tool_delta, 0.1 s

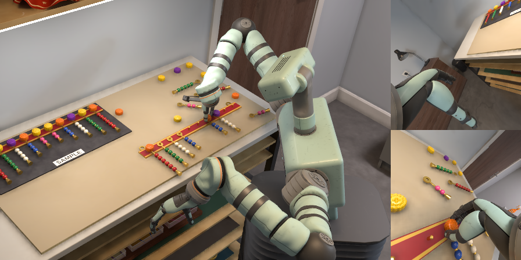R 151 1192 1632, 1 100 0, 27 0 96, 23, tips 12 20 105, 18 55 106, 3 56 105. L 35 1046 951, 0 100 0, 96 0 27, 81, tips 13 10 103, 18 -89 104, 3 -90 105. Base. Camera 1227, 5 61 79, 100 -9 0

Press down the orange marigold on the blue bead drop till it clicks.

R500500497500500500485t501509498i499492498m500498499 L500500500 B500500500
